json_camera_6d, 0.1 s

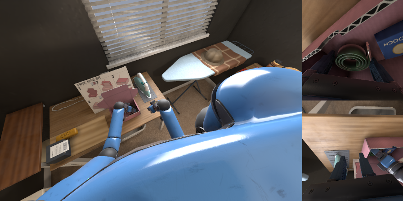R 0 54 792, -32 12 94, -77 55 -33, 36. L -197 79 930, 11 15 98, -95 -26 15, 94. Base. Camera 861, 0 -51 -86
{"right": {"position": [0.000, 0.054, 0.792], "rotation": [0.551, 0.830, 0.086, -0.770, 0.546, -0.330], "gripper": 0.036}, "left": {"position": [-0.197, 0.079, 0.930], "rotation": [-0.275, 0.955, -0.115, -0.955, -0.257, 0.151], "gripper": 0.094}, "base": [0.000, 0.000, 0.000]}

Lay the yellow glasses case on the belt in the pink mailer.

{"right": {"position": [-0.001, 0.054, 0.791], "rotation": [0.551, 0.830, 0.087, -0.770, 0.546, -0.330], "gripper": 0.036}, "left": {"position": [-0.198, 0.074, 0.916], "rotation": [-0.275, 0.955, -0.113, -0.955, -0.257, 0.150], "gripper": 0.094}, "base": [0.000, 0.000, 0.000]}
